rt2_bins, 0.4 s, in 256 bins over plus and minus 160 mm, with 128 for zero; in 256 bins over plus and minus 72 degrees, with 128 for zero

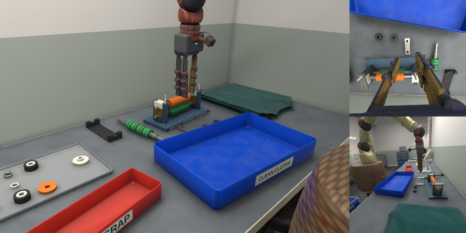R 689 -109 158, 1 0 -100, -18 98 0, 39. Base. Camera 28 470 434, 72 -58 -39, -62 -79 2

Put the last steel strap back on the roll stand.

0 124 126 71 128 128 128 179 128 128 128
